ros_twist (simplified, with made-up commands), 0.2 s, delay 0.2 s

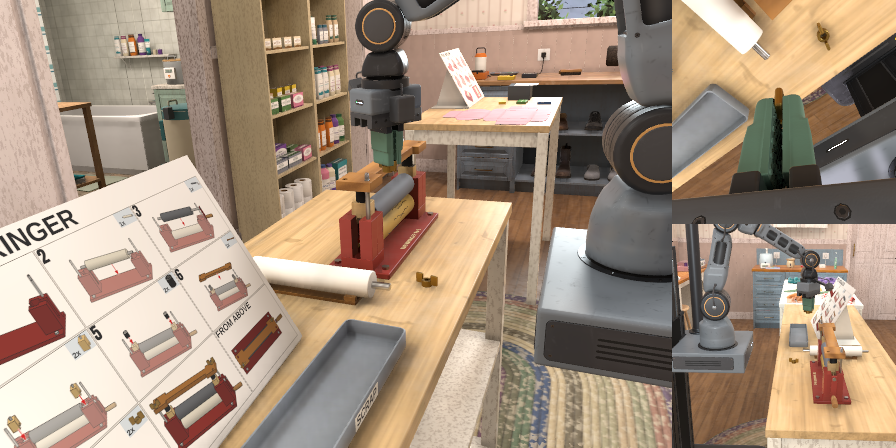R 418 48 227, 0 -1 -100, -54 -84 0, 4. Base. Camera 145 838 420, 40 -85 -34, -91 -40 -6

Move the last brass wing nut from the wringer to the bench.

twist: {linear: {x: -0.072, y: 0.057, z: -0.200}, angular: {x: -0.01, y: -0.01, z: 0.31}}
gripper: {position: 0.000}
cmd_vel: {linear: {x: 0.000, y: 0.000}, angular: {z: 0.00}}
